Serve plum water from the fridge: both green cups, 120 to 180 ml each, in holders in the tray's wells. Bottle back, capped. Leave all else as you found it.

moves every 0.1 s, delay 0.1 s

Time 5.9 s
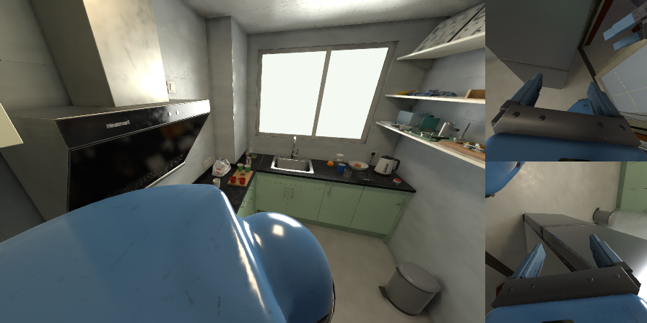C523 R591685202535582545537443574087e494658177 L580672262556565448431500427087e471653276 E586524

R496493506515524511500
R496493506515524512500
R495493505515523512500
R495493505516522512500
R496492505516522513500
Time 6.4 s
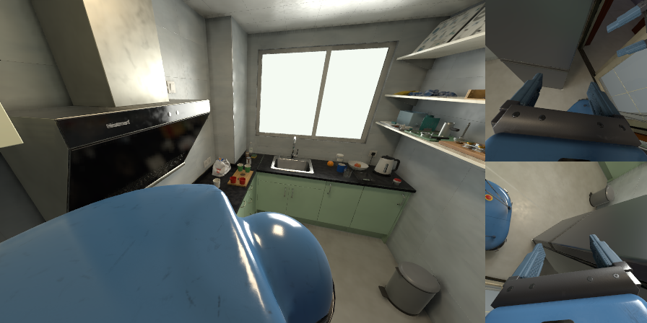C523 R589681205539577551575441531087e489656178 L580672262556565448431500427087e471653276 E586524

R496492505516522514500
R496492505516522513500
R496491506516522513500
R496491505516521514500
R495492505516520514500
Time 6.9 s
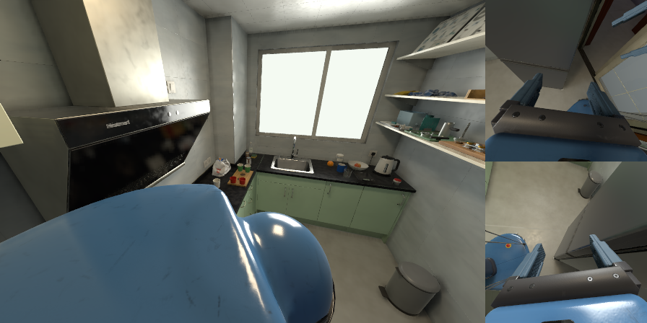C523 R586677208542571557590462480087e484655178 L580672262556565448431500427087e471653276 E586524

R496491505517521515500
R496491505517520514500
R497493503514516512500
R498495502510512509500
R499497502505506505500
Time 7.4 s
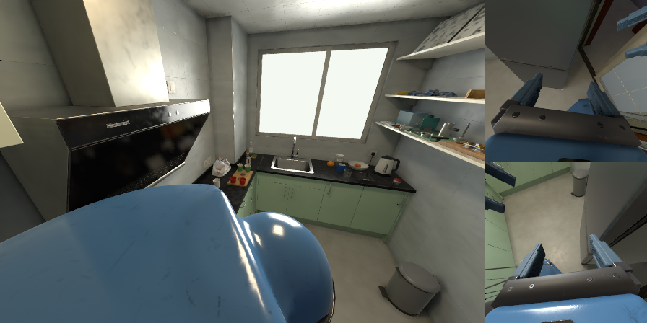C523 R585673210546565561582496442087e480653179 L580672262556565448431500427087e471653276 E586524

hold
hold
R500500500500500499500
hold
hold
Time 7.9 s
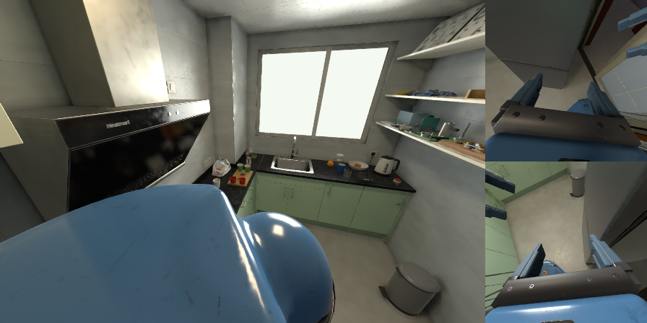C523 R584672211546564561580500440087e479653179 L580672262556565448431500427087e471653276 E586524

hold
B502501502
B504503504
B508506507
R501500501 B511508511
B514510514
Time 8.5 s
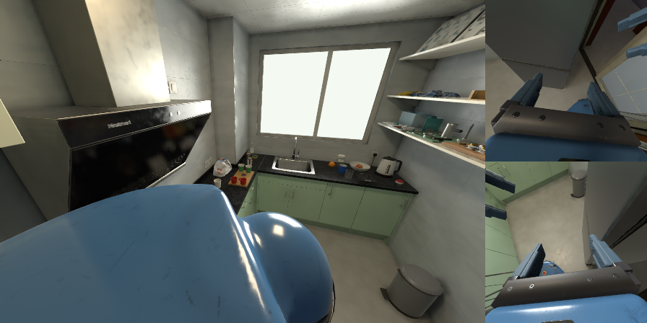C523 R585672211546564561580500440087e480652180 L580672262556565448431500427087e472653277 E586524

B517512516
B520514519
B522516522
B525519525
B528521527
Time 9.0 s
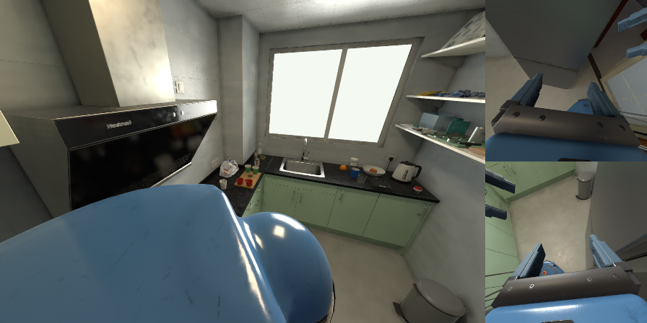C523 R584672211546564561580500440087e479652179 L580672262556565448431500427087e471653276 E586524

B530522530
B532524532
B535526534
B537527536
B538528538
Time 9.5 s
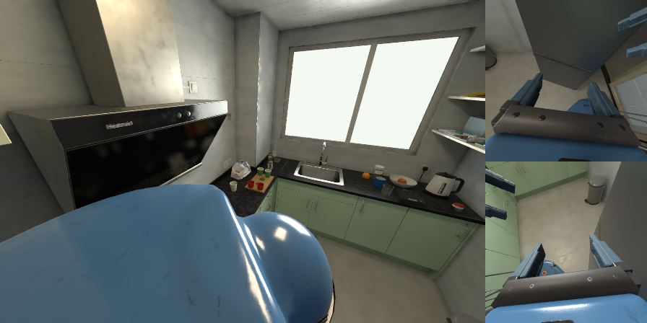C523 R584672211546564561580500440087e479652179 L580672262556565448431500427087e471653276 E586524

B539530539
B541531541
B542532542
B543533543
B544534544
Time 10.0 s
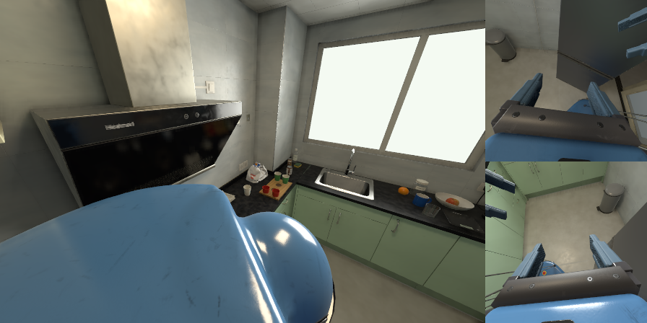C523 R584672211546564561580500440087e479652179 L580672262556565448431500427087e471653276 E586524

B545534545
B545534545
B545534545
B545534545
B545534545
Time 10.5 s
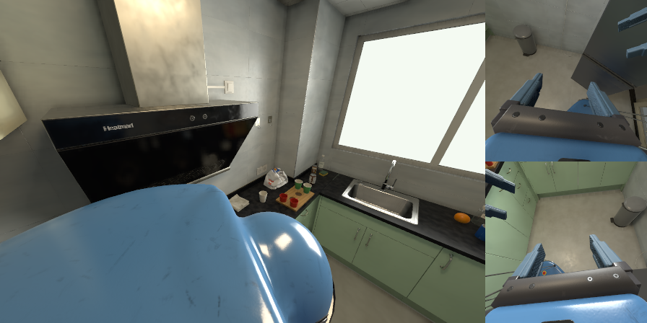C523 R584672211546564561580500440087e482652181 L580672262556565448431500427087e473653278 E586524

B545534544
B544534544
B543533543
B542532542
B541530541
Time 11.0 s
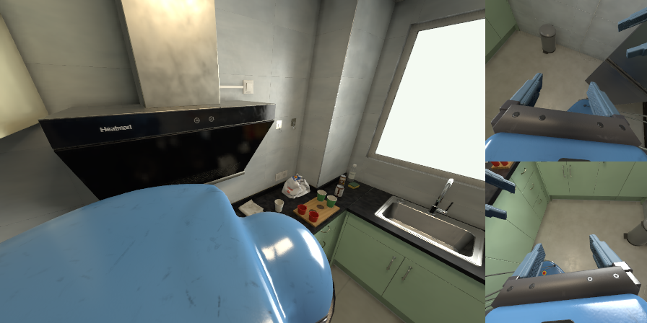C523 R584672211546564561580500440087e479652179 L580672262555565448431500427087e471653276 E586524

B539529539
B538528537
B536527536
B534525534
B532524531
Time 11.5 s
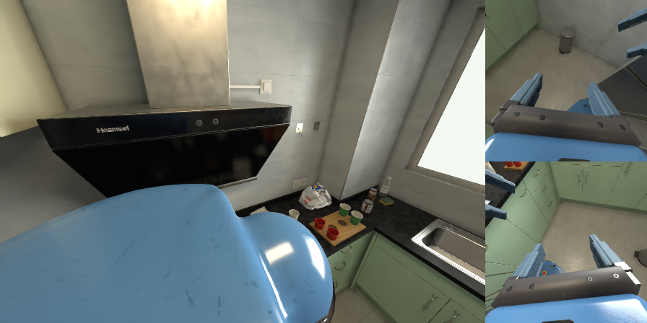C523 R584672211546564561580500440087e479652179 L580672262556565448431500427087e471653276 E586524

B530522529
B527520527
B524518525
B522516521
B519514518
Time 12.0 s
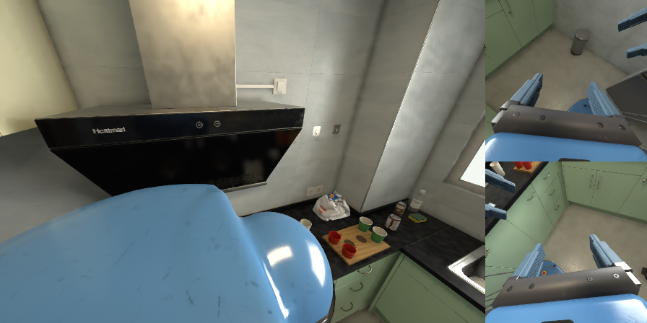C523 R584672211546564561580500440087e479652179 L580672262555565448431500427087e471653276 E586524

B516512516
B513509513
B510507510
B507505507
B504502504
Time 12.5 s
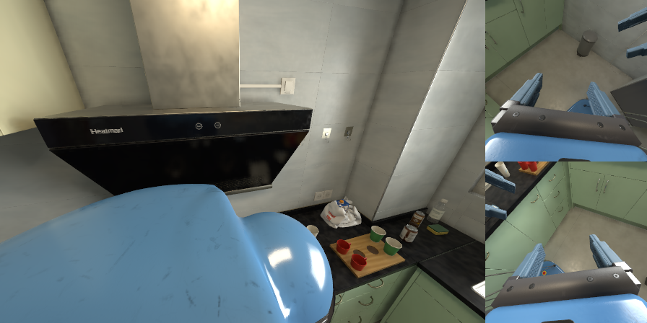C523 R584672210546564561580500440087e479652178 L580672262555565448431500427087e471653276 E586524

hold
B503497504
B507494509
B510491514
B513488519
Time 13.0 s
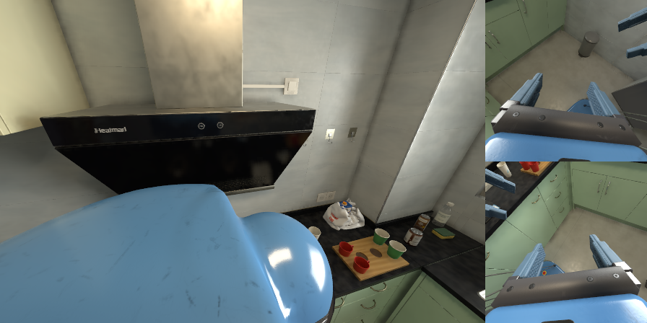C523 R585672211547564561580499440087e480652178 L581672262556564448431500427087e473653276 E586524

B517484524
B521481528
B524479533
B526477538
B529474542
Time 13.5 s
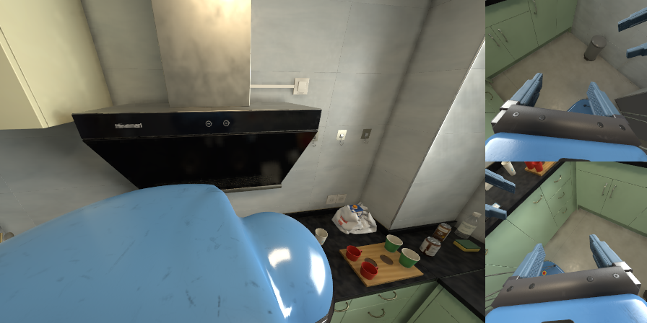C523 R584672211546564561580500440087e480652179 L580672262556565448431500427087e472653276 E586524

B533471545
B536469549
B538468552
B540466555
B542464558
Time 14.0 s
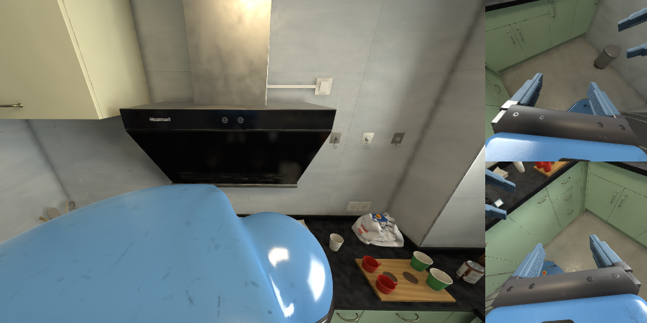C523 R584672211546564561580500440087e480652179 L580672262556565448431500427087e472653276 E586524

B543462561
B545461562
B547461564
B548460565
B548459566
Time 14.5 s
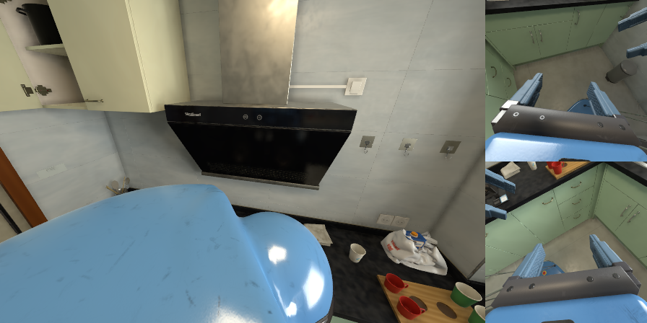C523 R585672211546564561580500440087e480652179 L580672262556565448431500427087e472653276 E586524

B548459567
B548460567
B548459566
B548459565
B547461564
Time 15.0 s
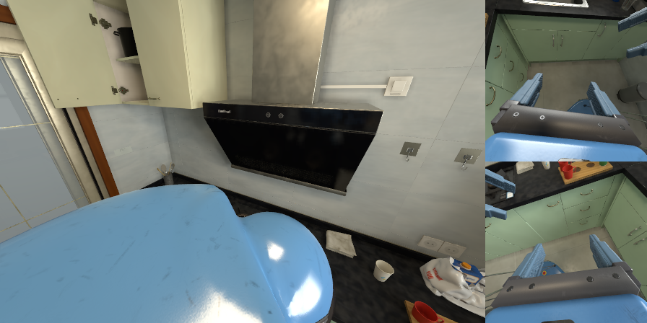C523 R584672211546564561580500440087e480652179 L580672262556565448431500427087e472653276 E586524

B546462563
B544462561
B543463560
B541465557
B539466554
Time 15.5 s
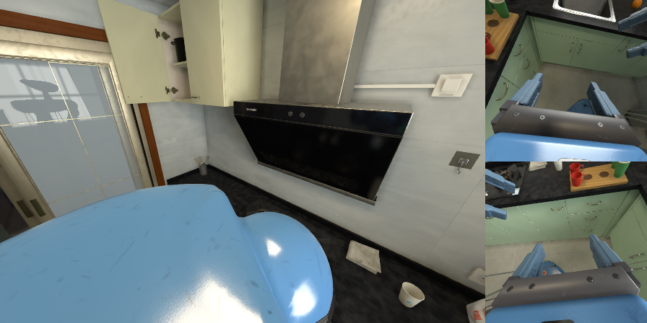C523 R584672211546564561580500440087e479652179 L580672262556565448431500427087e471653276 E586524

B536468550
B533471547
B531473543
B528475539
B525478535
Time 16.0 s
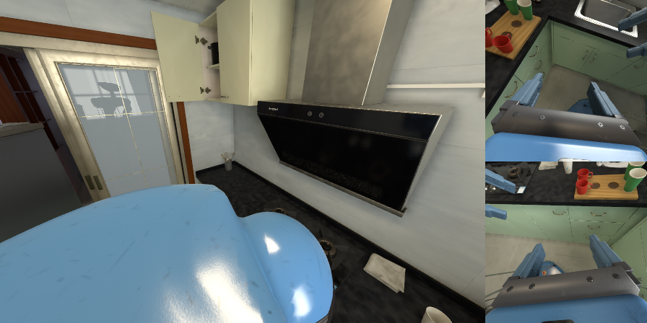C523 R584672211546564561580500440087e479652179 L580672262556565448431500427087e471653277 E586524

B522480531
B519483526
B515486522
B511490517
B508492512
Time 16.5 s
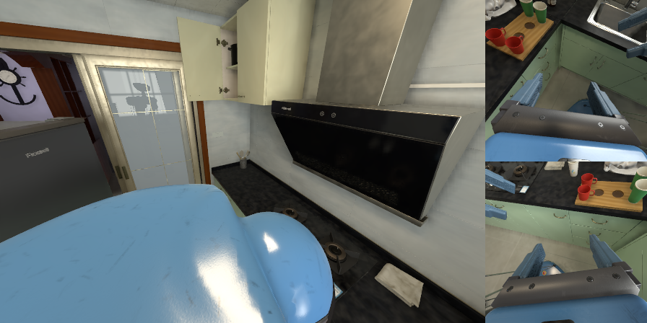C523 R584672211546564561580500440087e479652179 L580672262555565448431500427087e471653277 E586524

B504496506
hold
hold
hold
hold
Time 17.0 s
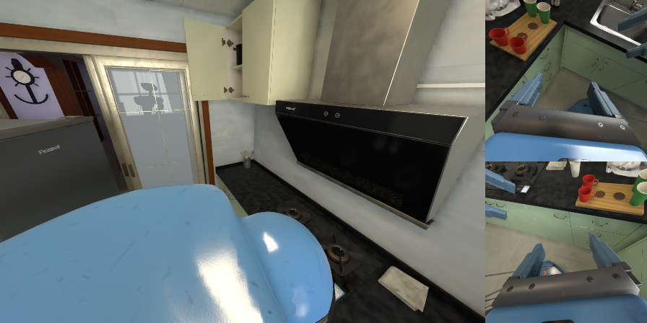C523 R584672211546564561580500440087e479652179 L580672262556565448431500427087e471653276 E586524

hold
hold
E490503
E468511
E438521
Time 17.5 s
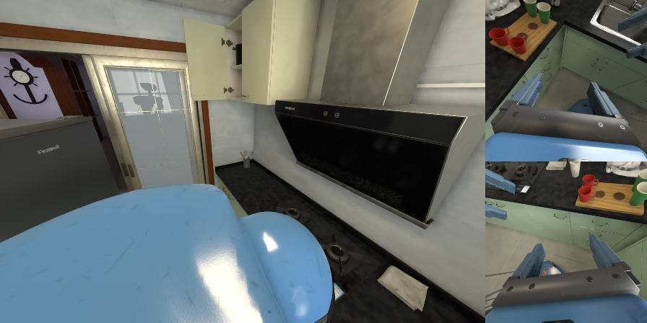C523 R584672211546564561580500440087e479652179 L580672263556565448432500427087e471652276 E585524

E406532
E379541
E359548
E348552
E345553
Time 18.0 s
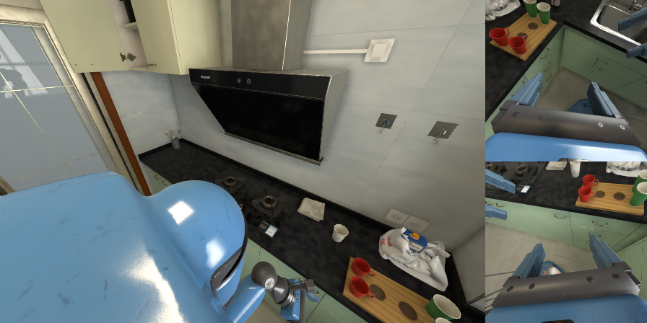C533 R583669256510564576599500487087e507649176 L553669299574565482477500403087e452649257 E556534

E351551
E367545
E390537
E420527
E453516
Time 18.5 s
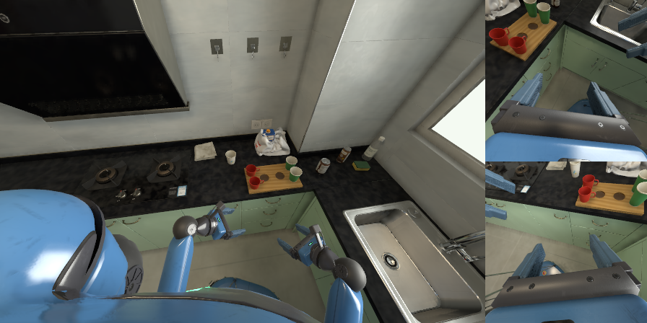C548 R541664310454564561579500561087e544644200 L491664320565565540552500414087e448644219 E511550

hold
hold
hold
hold
hold
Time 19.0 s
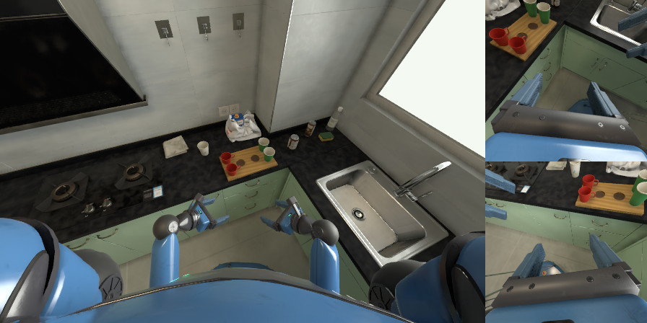C552 R529663316444564553569500573087e549644209 L477663318558565550565500424087e451644211 E502553

hold
R511498511500502500500 L490498511500498500500
R522496523500505500500 L479496524500495500500
R530495532500507500500 L472495534500493500500
R535494538499508500500 L468494540500492500500
R537493540499509500500 L465493542500491500500
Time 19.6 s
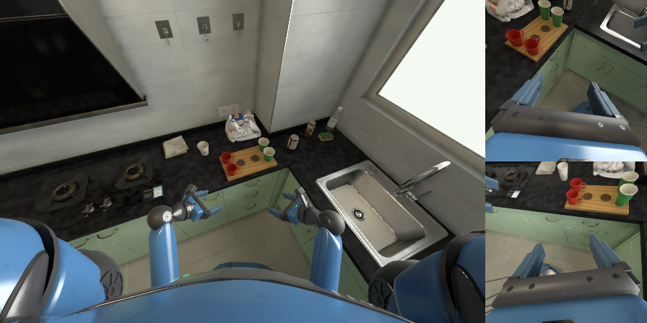C552 R539661327448564557574500567087e547647219 L467661329554564554571500429087e454647221 E502553

R536493538500509500500 L466493540500491500500
R530494530500507500500 L471494532500493500500
R522495521500505499500 L479495523500495500500
R512497511 L489497512
hold
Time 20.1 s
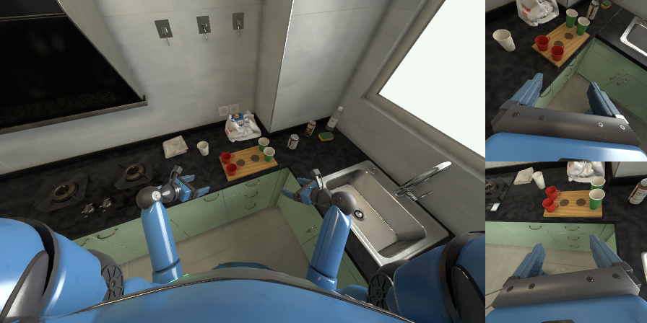C552 R555658344456564562582500557087e552652238 L452658346547564560579499439087e450652241 E502553

hold
hold
R500500500
L500500500
B501499501
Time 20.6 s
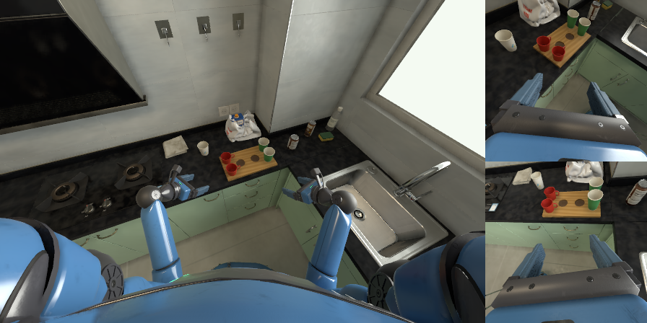C552 R555658344456565563582500557087e552652240 L452658347547564561579500439087e450652242 E502553

B505498503
B511495505
B516492508
B521489510
B526488512
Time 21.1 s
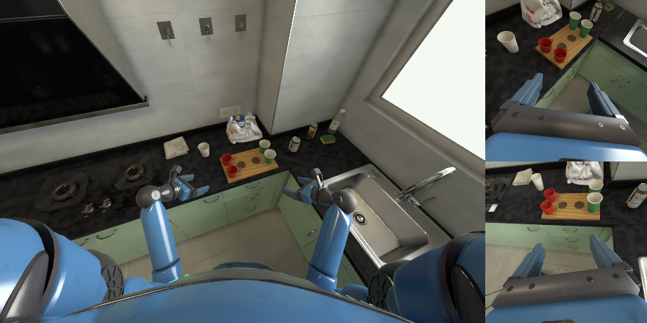C552 R555658344456564563582500557087e552652239 L452658347547564561579500439087e450652242 E502553

B530486515
B533484517
B536482518
B538482519
B539481520
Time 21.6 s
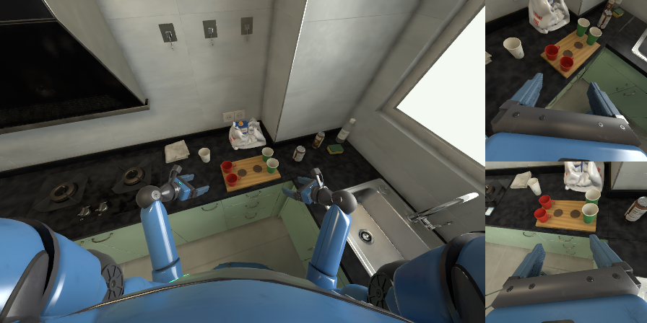C552 R555658344456564563582500557087e551652238 L452658347547564561579500439087e449652241 E502553

B539481520
B540481520
B539482519
B537482518
B533484517
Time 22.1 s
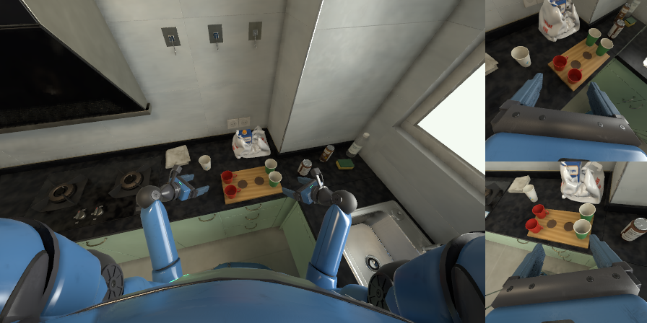C552 R555658344456565563582500557087e551652237 L452658346547564561579500439087e449652240 E502553

B530485516
B527487513
B523489511
B517492509
B511494506
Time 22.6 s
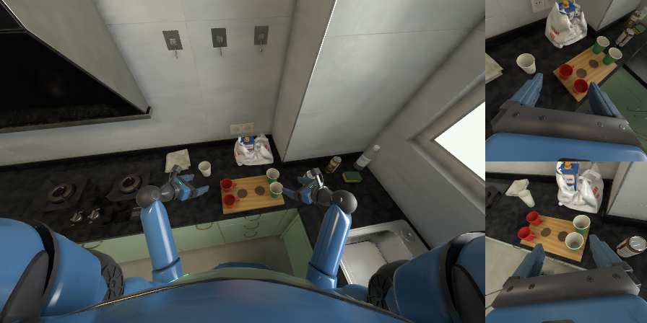C552 R555659344456565563582500557087e551652238 L452658346547564560579500439087e449652241 E502553

B507497503
hold
hold
hold
hold
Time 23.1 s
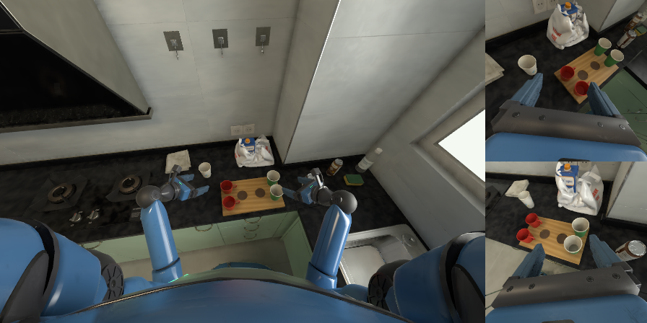C552 R555658344456565563582500557087e552652240 L452658347547564561579500439087e450652242 E502553

hold
hold
L507509500500504500500
L515519499500509500500
L520526498500513501500
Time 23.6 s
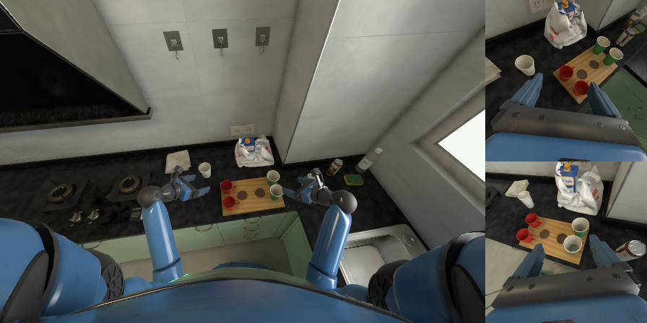C552 R555658344456565563582500557087e552652239 L454661346550564558576500435087e450652242 E502553

L523530498499515501500
L525532499499515501500
L525532499500516501500
L525532498500516501500
L524532498499515501500
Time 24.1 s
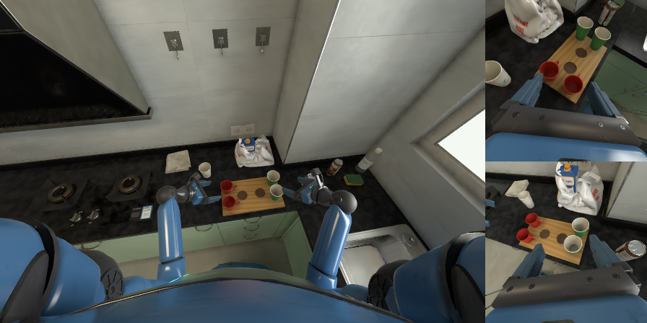C552 R555658344456565563582500557087e552652239 L467678346563566542555501416087e449652244 E502553

L524532497499516501500
L523530498500515501500
L519525498499512500500
L514519499499509500500
L507510499500505501500
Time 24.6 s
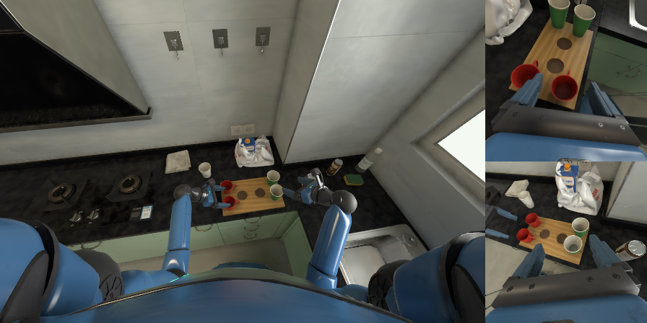C552 R555658344456565563582500557087e552652240 L479694345570567524532500405087e447652252 E502553

hold
L499499499500500500500
hold
L500501500
L502509501
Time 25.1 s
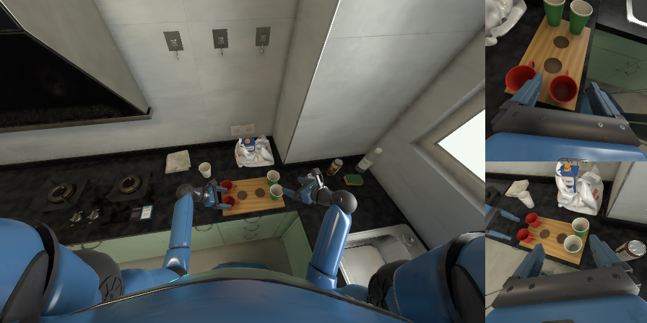C552 R555658344456565563582500557087e552652240 L481696345571567521528500404087e447652254 E502553

L504518501
L507525501
L508528502
L507527502
L506524501
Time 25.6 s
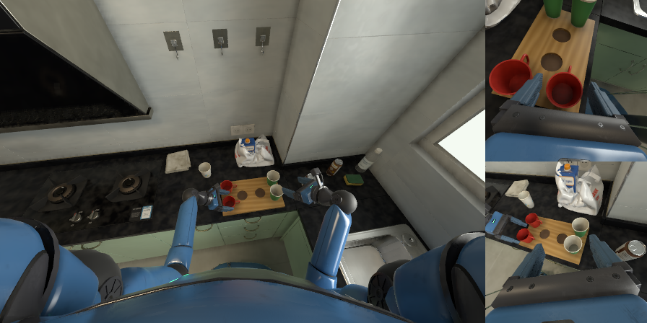C552 R555658344456565563582500557087e552652240 L484708346571567520528500404087e447652255 E502553

L505517501
L503510501
L501505500
hold
L500499500
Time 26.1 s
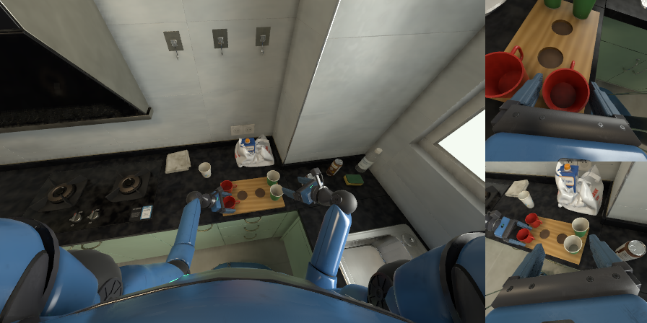C552 R555658344456565563582500557087e552652239 L486715346571567521528500404087e447652258 E502553

hold
hold
hold
L500500500500500499497
hold
L500500500500500500500
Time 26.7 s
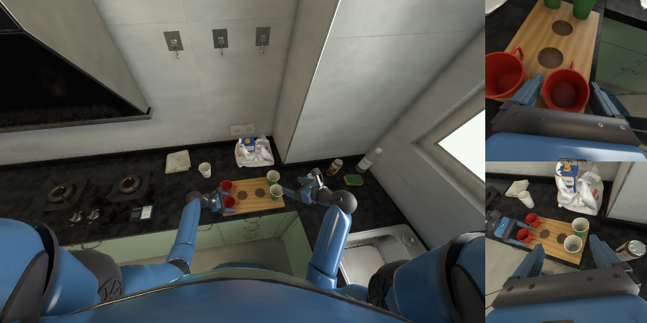C552 R555658344456565563582500557087e552652240 L486715346572567521528500404087e447652258 E502553

hold
L500499500500500500497
hold
L500500500500500500497
hold
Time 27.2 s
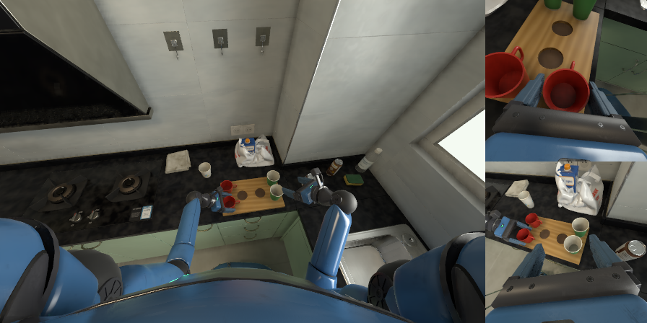C552 R555658344456565563582500557087e552652240 L486715346571567521528500404078e447652258 E502553

L500500499500500500497
hold
L500500500500500500497
hold
L502494501
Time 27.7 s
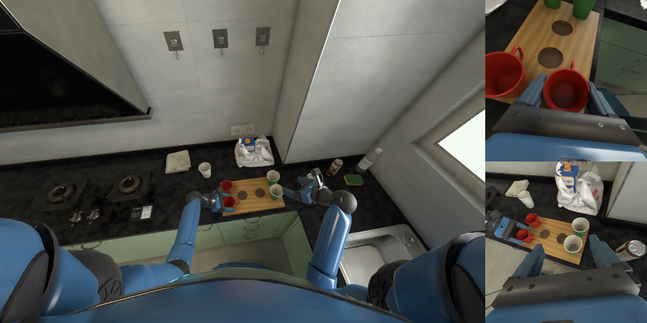C552 R555658344456565563582500557087e552652240 L486715346571567521528500404074e447652258 E502553

L505485502500500500497
L514484506500499500500
L527490513500497500500
L536496517500496500500
L539499518500496500500
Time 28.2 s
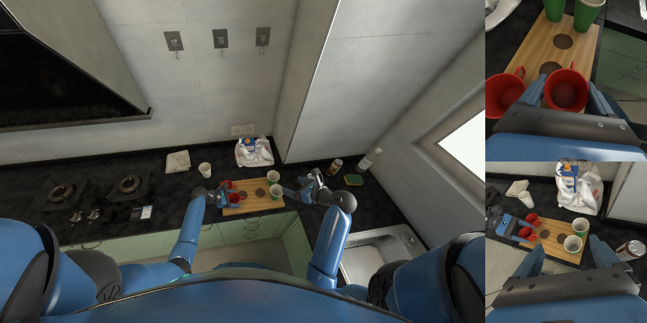C552 R555658344456565563582500557087e552652240 L495710351571567523531500405073e448652259 E502553

L539500518500496500500
L539500518500496500500
L539499518501495499500
L538499518501495499500
L537500518500496500500
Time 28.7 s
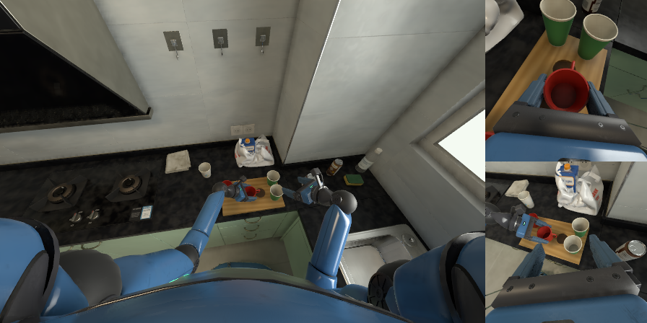C552 R555658344456565563582500557087e552652239 L516710360569567528538500408073e453650269 E502553

L537501518500496500500
L530504514500497500500
L515508507500498500500
L503508502
L499504500
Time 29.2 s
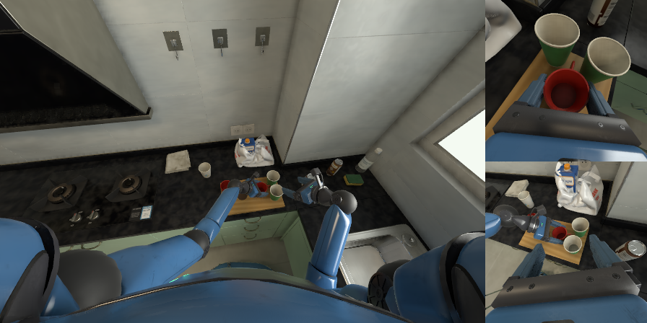C552 R555658344456565563582500557087e552652239 L531713367567567532543500410073e460646280 E502553

hold
hold
hold
L500503500
L499506500
